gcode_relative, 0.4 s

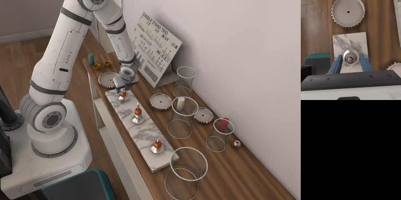R 418 211 92, -1 40 -92, 100 4 0, 46. Base. Camera 117 -595 865, 36 62 -70, 89 -45 6

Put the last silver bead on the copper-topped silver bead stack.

G91 G1 X5.0 Y-8.0 Z56.1 A-0.7 B0.1 C2.9 S46.0
